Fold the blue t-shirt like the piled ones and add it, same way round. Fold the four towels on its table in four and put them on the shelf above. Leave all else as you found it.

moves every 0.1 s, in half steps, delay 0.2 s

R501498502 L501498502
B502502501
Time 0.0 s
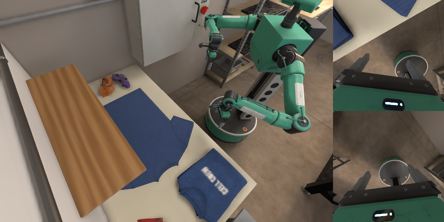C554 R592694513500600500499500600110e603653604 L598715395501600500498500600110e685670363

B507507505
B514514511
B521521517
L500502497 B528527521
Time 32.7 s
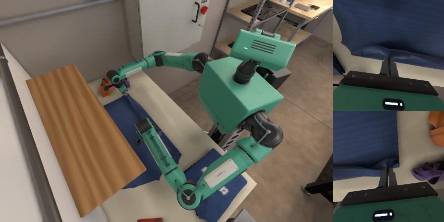C554 R431731457521596516438500578005e496679504 L494725361525595520438500578004e536682277

R489508488507500493500e472498468 L478524479509500489500
R490510490507500493500e475500469 L478522479509500489500
R491510491507500493500e474500467 L478522479509500489500
R491510491507500493500e474498467 L476524480509500489500
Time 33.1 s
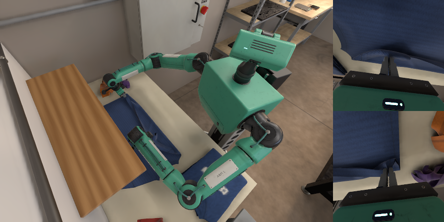C554 R429734455528594522438500578005e490679496 L488731356535590528438500578004e537685278

R490510490507500493500e474498464 L479524481509500489500
R492512489507500493500e473498463 L479524481509500489500
R494510492507500493500e477500465 L482522481509500491500
R496506495e481500474 L489514488505500494500
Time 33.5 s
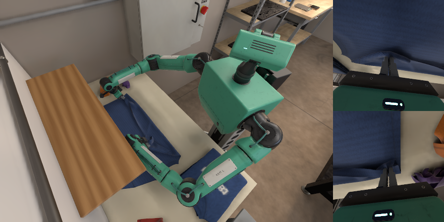C554 R426737453533590526438500578005e485679490 L483736352543584534438500578004e536687281

R499500498502500499500
hold
R504498499
hold
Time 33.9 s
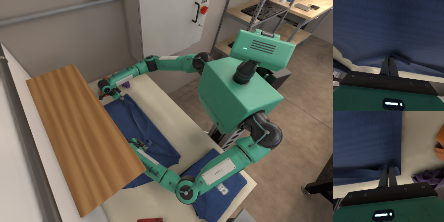C554 R425738452535589528438500578005e484678488 L481738351545582536438500578004e536687283

hold
R502496499500500500508 L502498499500500500509
hold
hold
hold
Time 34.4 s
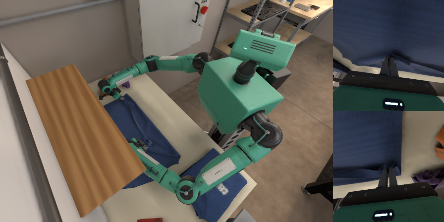C554 R425738452536589528438500578013e484678488 L481738351545582536438500578012e536687283

R504498499500500500518 L502498499501500502518
hold
R503498500500500500516 L504498499500500500515
hold
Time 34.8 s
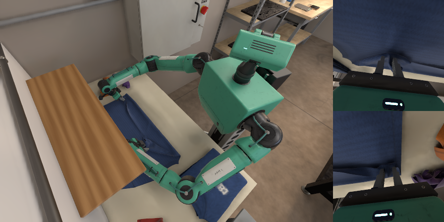C554 R425738452536589528438500578031e484679488 L481738351545582536438500578031e536687282

hold
L502498499
hold
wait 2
R493486490497500507500e493488497 L490490490493500507500
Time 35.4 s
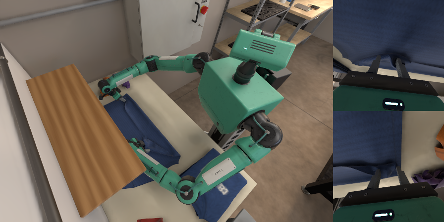C554 R425738452536589528438500578047e484679488 L481738351545582536438500578046e536687283

R483478483492500513500e490476503 L479482481487500517500
R479476481489500513500e492478503 L474480477487500519500
R480480482489500513500 L478484479486500518500
R482482481489500515500 L477488482486500518500
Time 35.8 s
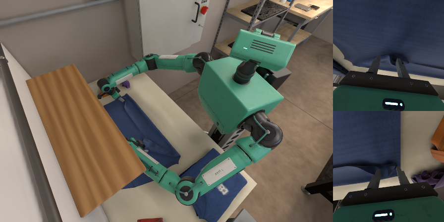C554 R422735450530592524438500578047e483675489 L477736348537588530438500578046e535684281

R483484483486500518500 L481492484486500518500
R484484485484500519500 L483492483485498521500
R484484485485500521500 L483492483485500521500
R483486483487500519500 L483494483486500518500
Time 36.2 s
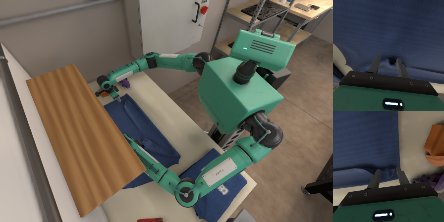C554 R418732446518597514438500578047e484674492 L472734344525595520437500578046e534680278

R483490483486500518500 L484494485486500518500
R484490485486500518500 L484494485487500519500
R485488486484500519500e512506513 L486496488487500519500
R485490486484500519500e514510512 L489496488486500518500
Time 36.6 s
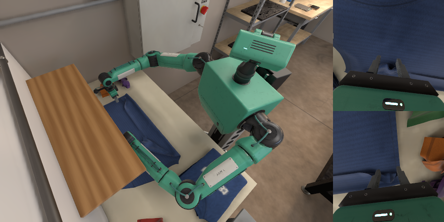C554 R414730443505600504438500578047e487673496 L468733341511599509437500578046e534677276

R485492486486500518500e515512511 L489496488484500519500
R488494487486500518500e514508512 L489496488484500519500
R488494487486500518500e512502513 L491498491487500517500
R494496492491500511500 L496498495493500510500
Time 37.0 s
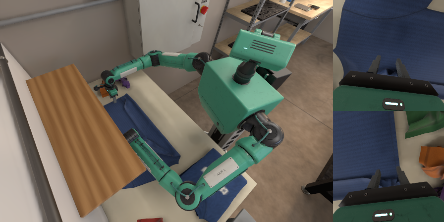C554 R410729440491599493438500578047e490675499 L465733338498600498437500578046e534675275

hold
R502498499
hold
L503498498
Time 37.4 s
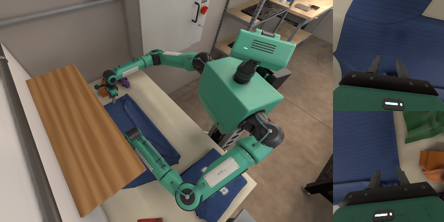C554 R409729439486598489438500578047e491675501 L464733338493600495437500578046e534674275

hold
hold
L503498498
hold
hold
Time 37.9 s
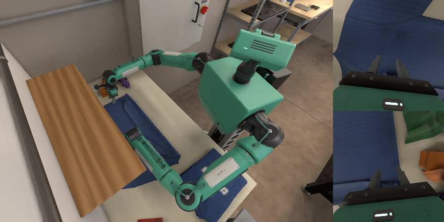C554 R409729439486598489438500578047e491675501 L464733338494600495437500578046e534674275

hold
R478504484496500508500 L488504484491500511500e498492497
R455512468491498514500 L474512467484500522500e500490493
R449514463489498515500 L465514459482500526500e501492494
